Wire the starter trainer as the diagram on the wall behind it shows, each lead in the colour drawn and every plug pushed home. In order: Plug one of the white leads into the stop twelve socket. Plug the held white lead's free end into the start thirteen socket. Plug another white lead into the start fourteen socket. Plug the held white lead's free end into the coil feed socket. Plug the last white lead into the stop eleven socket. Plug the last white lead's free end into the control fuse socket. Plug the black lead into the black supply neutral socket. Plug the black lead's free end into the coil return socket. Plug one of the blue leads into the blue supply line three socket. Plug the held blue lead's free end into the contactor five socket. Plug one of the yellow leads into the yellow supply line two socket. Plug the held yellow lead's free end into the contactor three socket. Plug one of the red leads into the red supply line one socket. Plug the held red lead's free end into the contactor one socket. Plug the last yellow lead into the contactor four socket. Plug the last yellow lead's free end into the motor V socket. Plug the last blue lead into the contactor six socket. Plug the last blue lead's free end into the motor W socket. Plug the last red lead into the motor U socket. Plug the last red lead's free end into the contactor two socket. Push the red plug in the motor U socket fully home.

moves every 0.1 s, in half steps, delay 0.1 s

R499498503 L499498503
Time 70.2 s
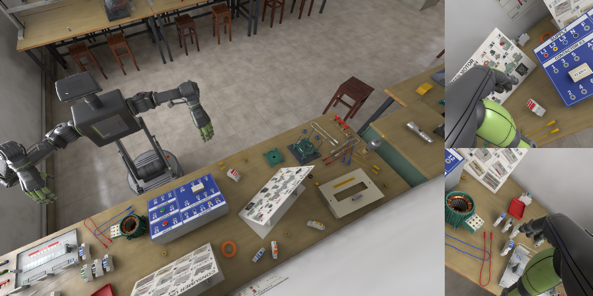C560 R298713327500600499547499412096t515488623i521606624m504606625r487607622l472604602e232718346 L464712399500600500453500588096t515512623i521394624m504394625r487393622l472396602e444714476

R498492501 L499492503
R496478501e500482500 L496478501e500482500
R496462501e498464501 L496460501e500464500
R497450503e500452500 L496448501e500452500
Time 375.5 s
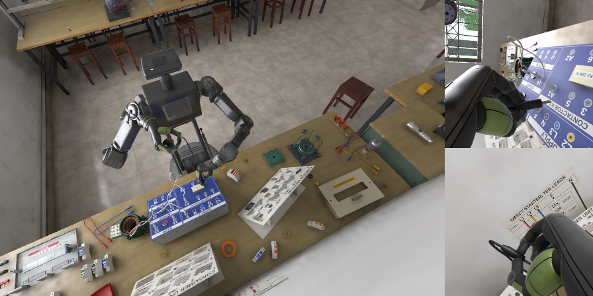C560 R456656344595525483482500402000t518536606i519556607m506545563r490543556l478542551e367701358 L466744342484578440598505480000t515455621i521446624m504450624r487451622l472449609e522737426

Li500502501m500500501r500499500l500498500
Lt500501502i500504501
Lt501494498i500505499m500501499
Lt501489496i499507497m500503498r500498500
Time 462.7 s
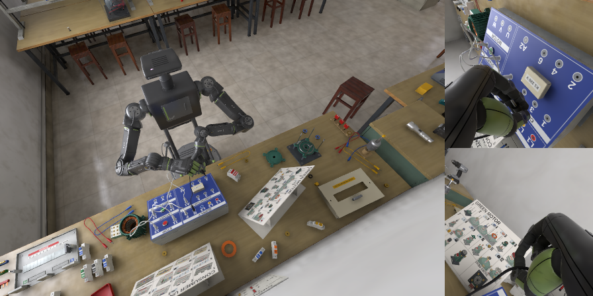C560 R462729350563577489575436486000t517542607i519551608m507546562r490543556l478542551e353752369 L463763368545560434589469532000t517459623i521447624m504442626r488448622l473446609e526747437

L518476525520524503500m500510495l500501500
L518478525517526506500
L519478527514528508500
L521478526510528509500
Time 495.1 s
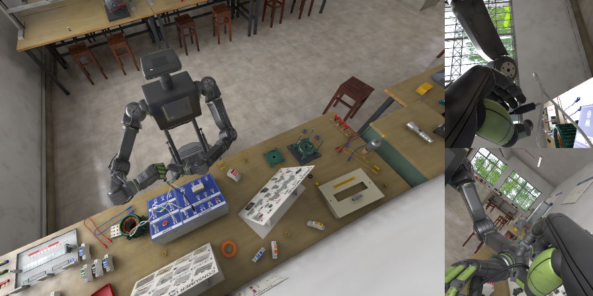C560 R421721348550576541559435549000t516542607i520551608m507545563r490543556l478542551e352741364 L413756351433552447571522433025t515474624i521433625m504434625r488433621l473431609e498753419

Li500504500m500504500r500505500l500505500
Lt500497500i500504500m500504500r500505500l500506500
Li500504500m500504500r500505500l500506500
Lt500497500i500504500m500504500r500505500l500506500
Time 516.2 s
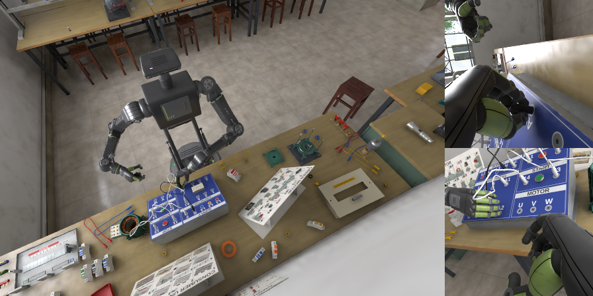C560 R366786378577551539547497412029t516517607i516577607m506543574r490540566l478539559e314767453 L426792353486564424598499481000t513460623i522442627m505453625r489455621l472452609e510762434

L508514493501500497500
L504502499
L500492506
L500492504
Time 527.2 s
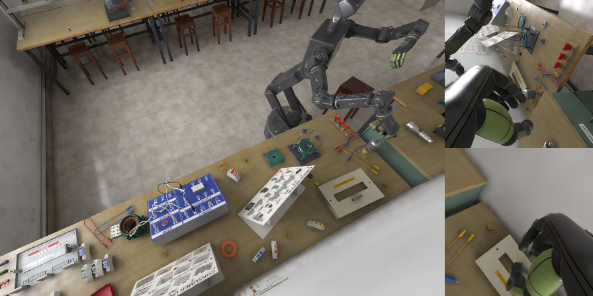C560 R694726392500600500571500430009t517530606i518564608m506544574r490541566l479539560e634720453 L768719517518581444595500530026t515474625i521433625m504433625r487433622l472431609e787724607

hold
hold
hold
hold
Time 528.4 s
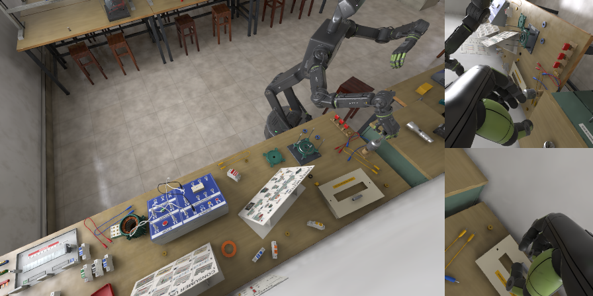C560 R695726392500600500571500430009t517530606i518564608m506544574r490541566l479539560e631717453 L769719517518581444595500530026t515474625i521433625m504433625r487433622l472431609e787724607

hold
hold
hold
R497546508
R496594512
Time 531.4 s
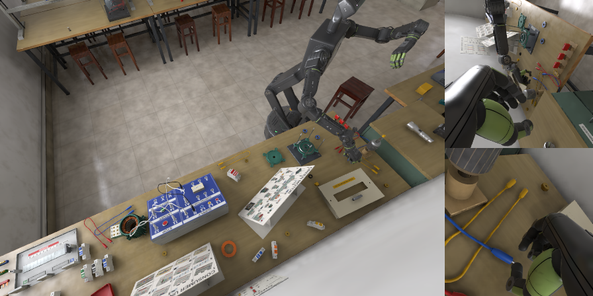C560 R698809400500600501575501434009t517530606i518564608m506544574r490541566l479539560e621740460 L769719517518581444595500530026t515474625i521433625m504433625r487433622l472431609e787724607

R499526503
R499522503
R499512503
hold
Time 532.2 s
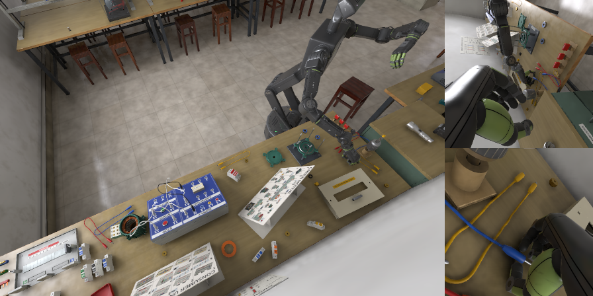C560 R698814400500600500575500434009t517530606i518564607m506544574r490541566l479539560e623742461 L769719517518581444595500530026t515474625i521433625m504433625r487433622l472431609e787724606

Ri500496501
Rt500503500i500495500
Ri500495500
Rt500502500i501495500
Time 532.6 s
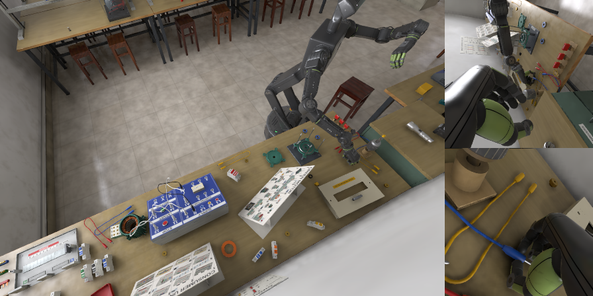C560 R698814400500600500575500434002t518534606i518558608m506544574r490541566l479539560e623742461 L769719517518581444595500530026t515474625i521433625m504433625r487433622l472431609e787724606

Rt500499500i500499500
Rt500501499i500498499m500500498r500500498l500500498
Rt501504497i501496497m500500497r500500497
Rm500500497l501500497
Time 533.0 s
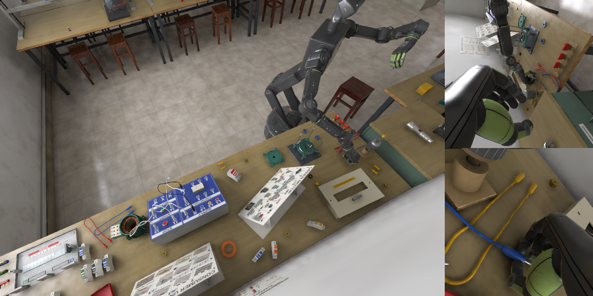C560 R698814400500600500575500434001t518534605i519557607m506544572r490541565l479539558e623742461 L769719517518581444595500530026t515474625i521433625m504433625r487433622l472431609e787724606

Rt501505498i501495498m500500497r500500497
Rm500500497r500500497l501501497
Rm500500497
Rm500500497r500500497l500500498
Rm500500497l500500498
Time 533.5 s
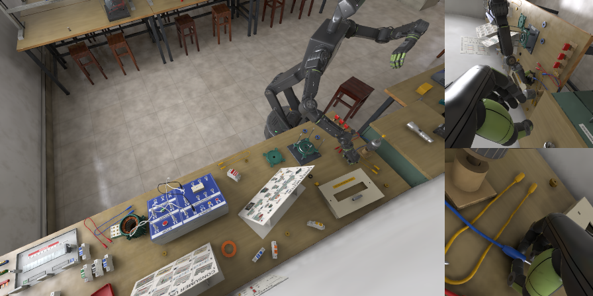C560 R698814400500600500575500434000t518535605i519557606m506544568r490541561l479540555e623742461 L769719517518581444595500530026t515474625i521433625m504433625r487433622l472431609e787724606

R498498505t500506498i501494498m500500497r500500497l500500498
R498482505t500509496i501491496m500500497l500501498
R498462507504500499500t501510496r499501498
R498436511507502497500i502490495m500501498l500501499
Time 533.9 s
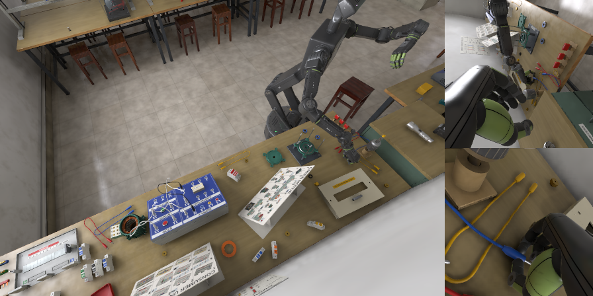C560 R697812400500600501575501434000t517535605i519556607m506544565r491541558l479540552e622741461 L769719517518581444595500530026t515474625i521433625m504433625r487433622l472431609e787724606

R496422519511502496500l500501499
R497412525513504495500r500501499
R499408530516504496500t501510495e479456495
R503406535518502495500
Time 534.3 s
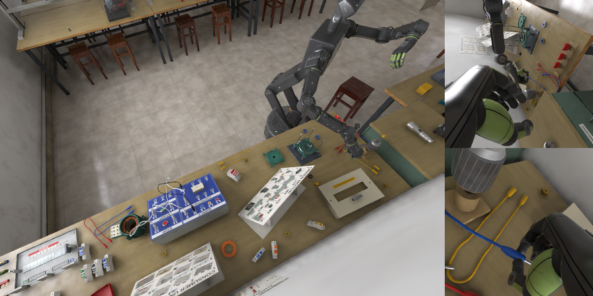C560 R697798404503600508574503433000t518536606i519556607m506545563r490541557l478542552e617735460 L769719517518581444595500530026t515474625i521433625m504433625r487433622l472431609e787724607

R507408540518502495500r500501499
R514412548518502495500
R519414550518502495500
R524418553516502496500
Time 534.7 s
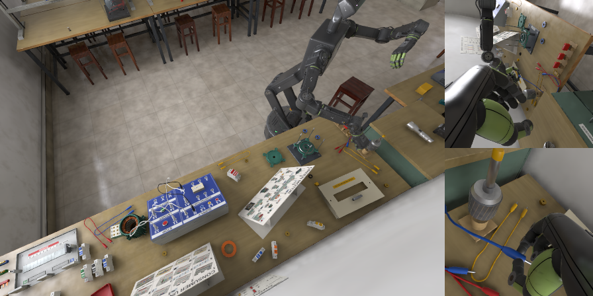C560 R699777413506598521572510432000t518536606i519556607m506545563r490543556l478542551e613726460 L769719517518581444595500530026t515474625i521433625m504433625r487433622l472431609e787724607

R528422556516500496500
R535426557516500496500
R541430557515502494500
R547434557515502494500
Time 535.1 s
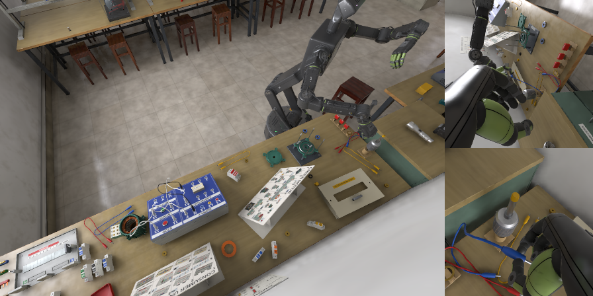C560 R706761425510594531572515432000t518536606i519556607m506545563r490543556l478542551e616725458 L769719517518581444595500530026t515474625i521433625m504433625r487433622l472431609e787724606

R552436557515500494500
R553436555513500495500
R554436552513502495500
R555432550512502493500
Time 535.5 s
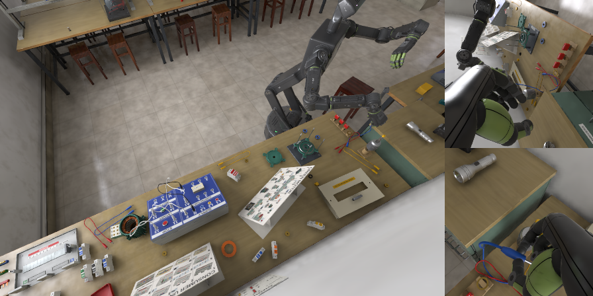C560 R717747437514590541571519433000t518536606i519556607m506545563r490543556l478542551e626726455 L769719517518581444595500530026t515474625i521433625m504433625r487433622l472431609e787724606

R554430548512502491500e555492488
R555430543512502491500
R551434538512500493500
R531458527507500495500
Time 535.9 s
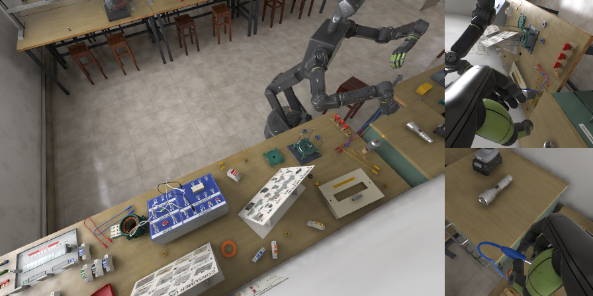C560 R730733446520585548571521433000t517536606i519556607m506545563r490543556l478542551e639724453 L769719517518581444595500530026t515474625i521433625m504433625r487433622l472431609e787724606

R511484511
hold
hold
hold
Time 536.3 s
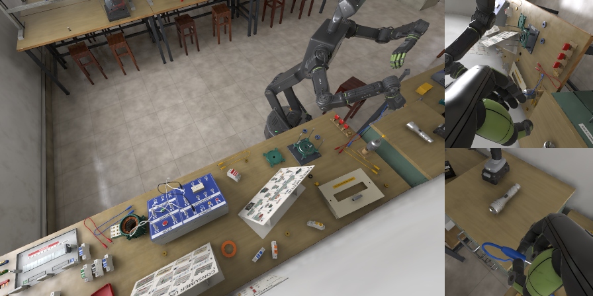C560 R732729448521584550572522434000t517536606i519556607m506545563r490543556l478542551e641724453 L769719517518581444595500530026t515474625i521433625m504433625r487433622l472431609e787724606

hold
R500498504
hold
hold
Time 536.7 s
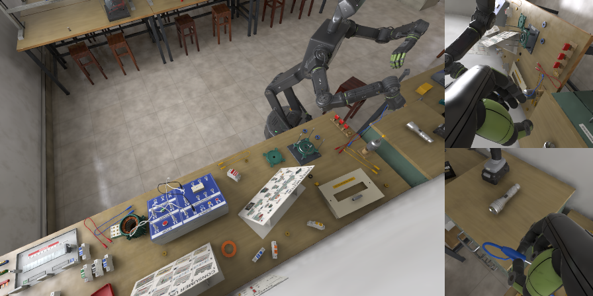C560 R732729448521584550572522434000t517536606i519556607m506545563r490543556l478542551e641724453 L769719517518581444595500530026t515474625i521433625m504433625r487433622l472431609e787724606

hold
hold
hold
hold
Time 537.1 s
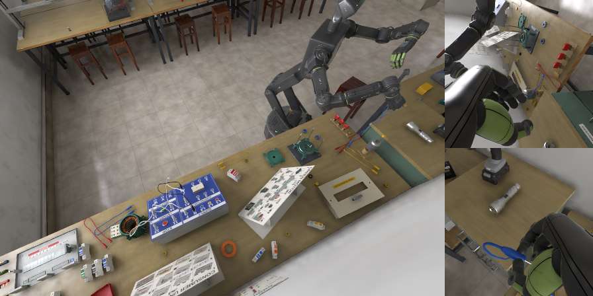C560 R732729448521584550572521434000t517536606i519556607m506545563r490543556l478542551e640724453 L769719517518581444595500530026t515474625i521433625m504433625r487433622l472431609e787724606

hold
hold
R481454494504502494500
R460412485508504488500
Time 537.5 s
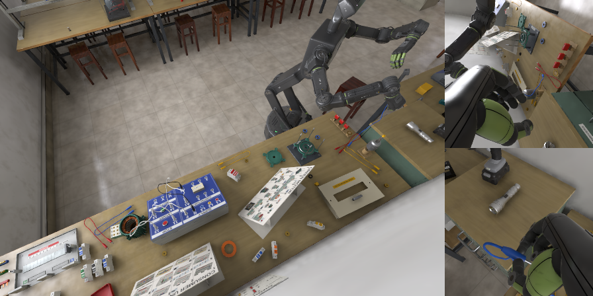C560 R731726448522583551571521433000t517536606i519556607m506545563r490543556l478542551e640723453 L769719517518581444595500530026t515474625i521433625m504433625r487433622l472431609e787724606

R451390482510506486500
R456392487510506488500
R462390491510508486500
R471392498508510482500
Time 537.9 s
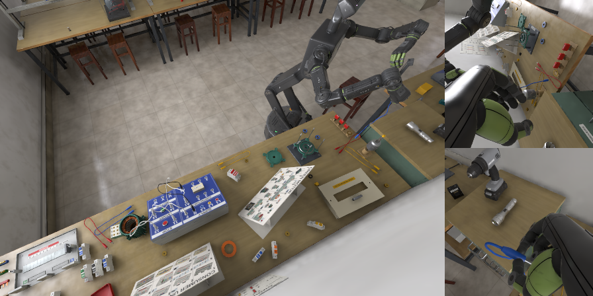C560 R722703444534576555570519431000t517536606i519556607m506545563r490543556l478542551e638716452 L768719517518581444595500530026t515474625i521433625m504433625r487433622l472431609e787724606

R484394508508514476500
R496396519508518471500
R510402533509522469500e498482501
R526412546511524466500
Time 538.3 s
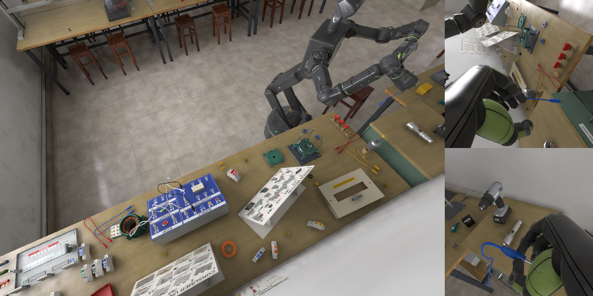C560 R722681446555564553563510423000t517536606i519556607m506545563r490543556l478542551e639711452 L769719517518581444595500530026t515474625i521433625m504433625r487433622l472431609e787724606

R541424557509522469500t502510496
R551434568506520472500
R561446577506518476500
R567454581507518480500
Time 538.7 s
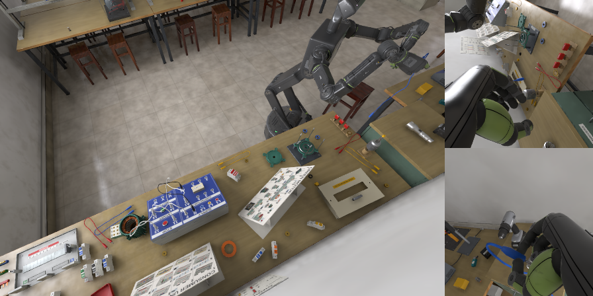C560 R734666459575548546551502414000t518536606i519556607m506545563r490543556l478542551e645708452 L769719517518581444595500530026t515474625i521433625m504433625r487433622l472431609e787724606

R569462585506516483500
R569468587506514483500
R572476588506514483500
R575482589506516483500 L499498503
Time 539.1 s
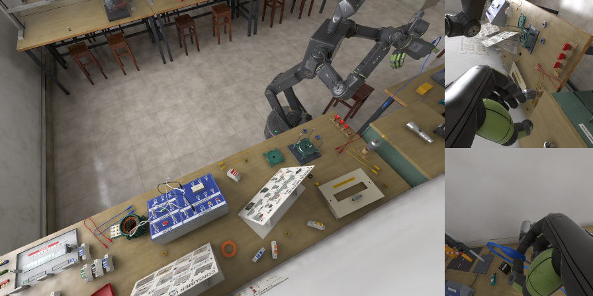C560 R749659477585535539541500409000t518536606i519556607m506545563r490543556l478542551e661703454 L769719517518581444595500530026t515474625i521433625m504433625r487433622l472431609e787724606

R575486589506516483500
R569488585505514485500e580474532
R542492555503508490500e549484522
R512494521e516492509
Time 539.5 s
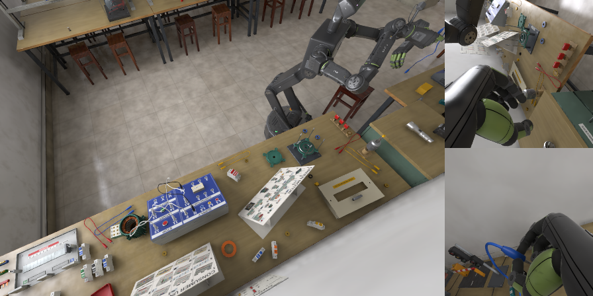C560 R763656493592525531532499405000t518536606i519556607m506545563r490543556l478542551e676698460 L769719518518581444595500530026t515474625i521433625m504433625r487433622l472431609e787724606

R497498499502500499500
hold
hold
hold
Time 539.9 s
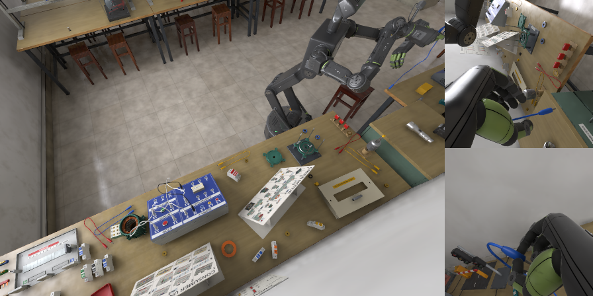C560 R763656493592524531532500405000t518536606i519556607m506545563r490543556l478542551e676698460 L769719517518581444595500530026t515474625i521433625m504433625r487433622l472431609e787724606

hold
hold
hold
hold
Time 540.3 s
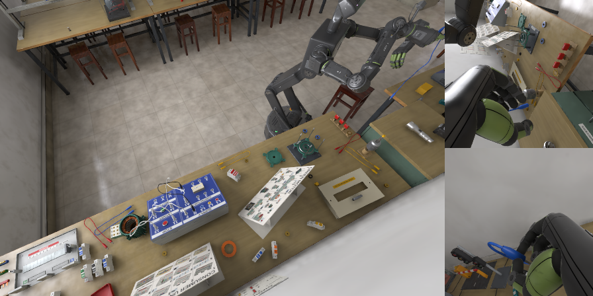C560 R763656493592524532532500405000t518536606i519556607m506545563r490543556l478542551e676698460 L769719518518581444595500530026t515474625i521433625m504433625r487433622l472431609e787724606

hold
hold
hold
hold
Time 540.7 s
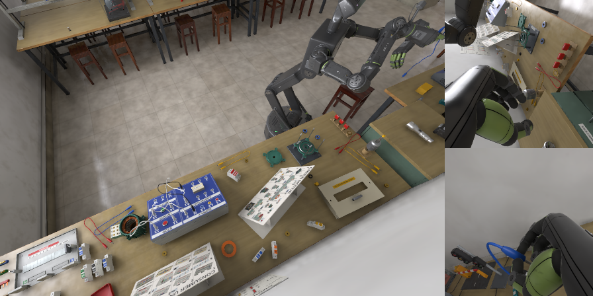C560 R763656493592524532532500405000t518536606i519556607m506545563r490543556l478542551e676698460 L769719517518581444595500530026t515474625i521433625m504433625r487433622l472431609e787724606

hold
B499499500
B497494498
B495487496
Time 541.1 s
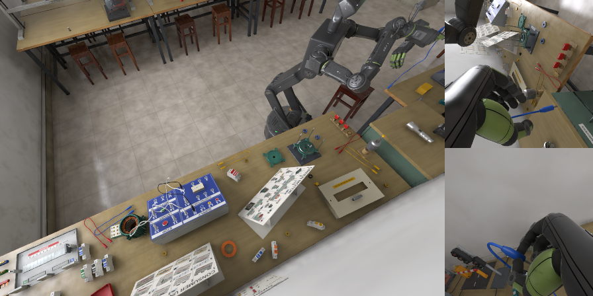C560 R763656493592524531532500405000t518536606i519556607m506545563r490543556l478542551e675698460 L768719517517581444595500530026t515474625i521433625m504433625r487433622l472431609e786724606

B491479494
B488471492
B485464490
B482458488
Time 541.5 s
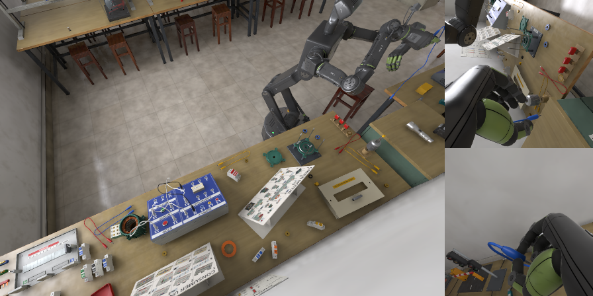C560 R750656484593524529530500405000t518536606i519556607m506545563r490543556l478542551e661698453 L756719508516581444596500528026t515474625i521433625m504433625r487433622l472431609e776724596

B479453486
R497498503 B477448485
B476444484
B474440483
